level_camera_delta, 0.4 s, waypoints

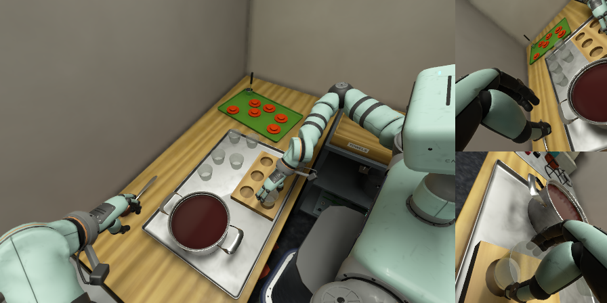R 137 683 380, 0 100 -1, -87 -1 -49, 54, tips 13 6 105, 18 72 105, 4 72 106. L -226 464 203, 2 98 18, -31 18 -94, 27, tips 12 -19 105, 17 -58 105, 4 -59 105. Base. Camera 772, -1 76 65, 100 2 0

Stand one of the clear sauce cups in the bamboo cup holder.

R500522501500500500485t500508500i500494500m500497500 L500500500500500500499t500500500i499500500m500500500
